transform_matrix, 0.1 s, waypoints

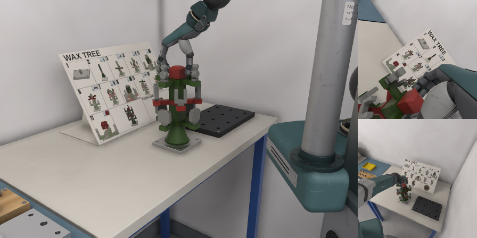R 369 398 1032, 11 -5 -99, 49 87 1, 47, tips 15 15 124, 23 78 125, 4 77 125. Base. Camera -572 439 1220, 94 -5 -34, -5 -100 1
matrix: -0.863 0.492 0.113 0.369 0.489 0.871 -0.053 0.398 -0.125 0.010 -0.992 1.032; gripper: 0.047; thumb: 0.015 0.015 0.124; index: 0.023 0.078 0.125; middle: 0.004 0.077 0.125
base: 0.000 0.000 0.000

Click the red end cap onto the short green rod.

matrix: -0.863 0.492 0.113 0.367 0.489 0.871 -0.053 0.398 -0.125 0.010 -0.992 1.032; gripper: 0.045; thumb: 0.016 0.016 0.124; index: 0.022 0.077 0.125
base: 0.000 0.000 -0.001
